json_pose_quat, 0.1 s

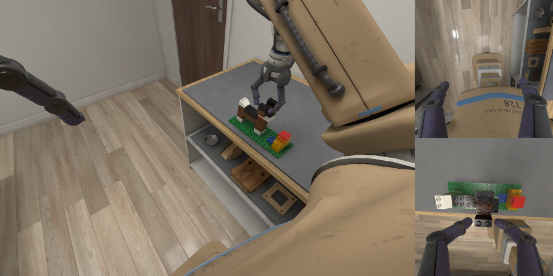R 335 -485 157, 1 2 -100, -100 -1 -1, 40, tips 0 -29 145, 0 27 146. L 278 51 399, 0 0 -100, 0 -100 0, 126, tips 0 75 146, 0 -74 147. Base. Head -38 48. Camera 88 -51 511, 53 -41 -74, -62 -79 0
{"right": {"position": [0.335, -0.485, 0.157], "rotation": [0.011, -0.711, 0.703, 0.004], "gripper": 0.040, "thumb": [0.000, -0.029, 0.145], "index": [0.000, 0.027, 0.146]}, "left": {"position": [0.278, 0.051, 0.399], "rotation": [0.001, -1.000, 0.000, 0.001], "gripper": 0.126, "thumb": [0.000, 0.075, 0.146], "index": [0.000, -0.074, 0.147]}, "base": [0.000, 0.000, 0.000], "head": [-0.663, 0.836]}

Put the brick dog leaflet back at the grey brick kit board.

{"right": {"position": [0.336, -0.485, 0.158], "gripper": 0.045, "thumb": [0.000, -0.031, 0.146], "index": [0.000, 0.031, 0.146]}, "left": {"position": [0.278, 0.051, 0.400]}}
